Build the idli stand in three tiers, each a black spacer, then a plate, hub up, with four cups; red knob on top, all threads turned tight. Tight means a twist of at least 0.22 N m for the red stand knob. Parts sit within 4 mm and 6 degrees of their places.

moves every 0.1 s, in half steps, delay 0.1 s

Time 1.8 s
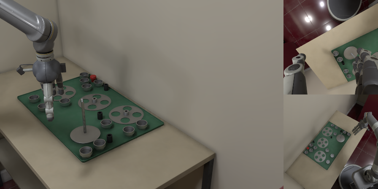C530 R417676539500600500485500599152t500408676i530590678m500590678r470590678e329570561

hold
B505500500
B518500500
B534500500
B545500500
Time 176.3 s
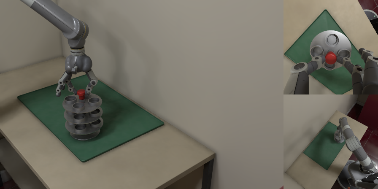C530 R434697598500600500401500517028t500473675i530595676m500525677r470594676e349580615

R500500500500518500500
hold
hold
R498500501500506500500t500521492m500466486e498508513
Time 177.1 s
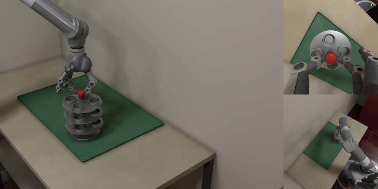C530 R434697598500600500405500530033t500471675i530595676m500527678r470594676e349583620

R500500500500454500500t500497500m500503500
R499500498500426500500t500497500i500502499m500503500r500502499
R499500498500406500500
R500498500500398500500i500511495m500502500r500511495
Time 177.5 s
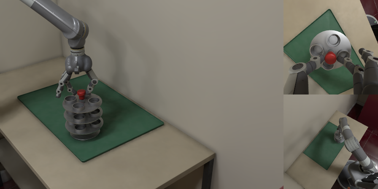C530 R434697598500600500402500479039t500468675i530596675m500530678r470595676e350579614

R500498500500396500500t500499500i500516492r500519489
R500498500500396500500t500499500i500516490r500520488
R500500500500398500500i500516489m500501500r500517488
R500500500502398499500i500514490r500511492
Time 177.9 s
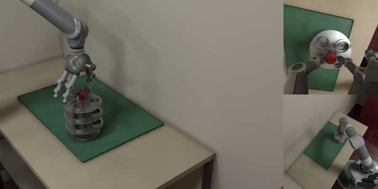C530 R434697599500600499447500415041t500467675i530614665m500531678r470617663e350575605

R500500500502396499500i500509493r500507494
R499498498500396500500i500505496r500504496
R499500498500398500500t500499500
R500500500501398502500r500502499
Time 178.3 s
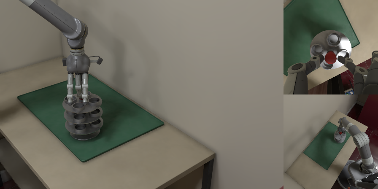C530 R434697598500600500523500403042t500466675i530624657m500532678r470623658e351573597

R500500500501398502500
R500498500500398500500
R500498500500396500500
R500500500500396500500
